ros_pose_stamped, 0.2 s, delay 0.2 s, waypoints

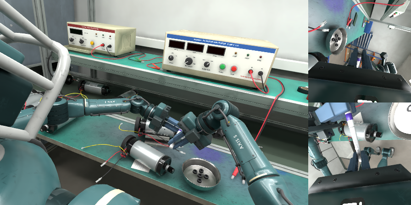R 467 -219 180, 0 63 -78, -1 -78 -63, 11. L 575 -215 175, 0 -96 -26, 0 -26 96, 14. Camera -69 -321 579, 85 30 -42, 38 -92 10
right_pose: {position: {x: 0.4666, y: -0.2191, z: 0.1796}, orientation: {x: -0.943, y: 0.004, z: 0.000, w: 0.333}}
right_gripper: {position: 0.0107}
left_pose: {position: {x: 0.5752, y: -0.2149, z: 0.1745}, orientation: {x: 0.795, y: 0.001, z: 0.001, w: 0.607}}
left_gripper: {position: 0.0136}

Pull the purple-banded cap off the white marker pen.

right_pose: {position: {x: 0.4473, y: -0.2191, z: 0.1801}, orientation: {x: -0.943, y: 0.006, z: -0.001, w: 0.333}}
right_gripper: {position: 0.0000}
left_pose: {position: {x: 0.5756, y: -0.2141, z: 0.1742}, orientation: {x: 0.794, y: -0.001, z: 0.003, w: 0.608}}
left_gripper: {position: 0.0004}
